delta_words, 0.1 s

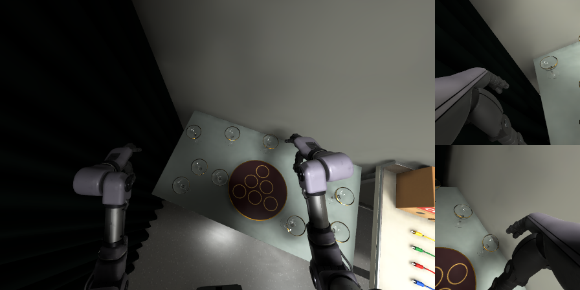R 305 666 222, 0 100 0, -5 0 100, 96, tips 15 -12 123, 26 105 124, 5 106 125, -11 40 66, -27 37 60. L -333 673 185, 0 100 0, 5 0 -100, 96, tips 15 12 123, 26 -105 124, 5 -106 125, -11 -40 66, -27 -37 60. Base. Head -3 69. Camera 1011, 0 93 36, 100 0 0

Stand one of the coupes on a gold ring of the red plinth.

R down 7 near 1t500500500r500500500l500500500 L right 0t500500500m500500500r500500500l500500500 B500500500 E500500
